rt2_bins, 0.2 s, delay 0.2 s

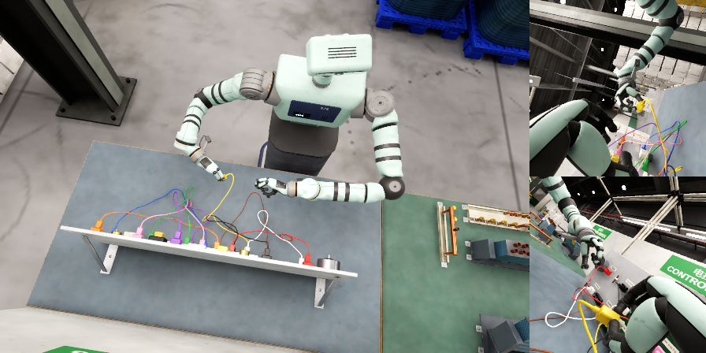R 386 -315 186, 31 50 -81, 56 60 58, 2, tips 14 29 91, 15 48 93, 6 38 53. L 414 -159 199, 31 -67 -67, 27 74 -62, 19, tips 13 -18 91, 14 -61 91, 5 -37 62. Base. Camera 766 -152 1290, -36 0 -93, -15 99 6

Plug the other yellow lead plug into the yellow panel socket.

0 141 164 125 143 120 157 255 128 128 128 128 128 128 128 128 128 128 128 128 128 128 128 195 128 128 128 128 128 128 128 128 128 128 128 128
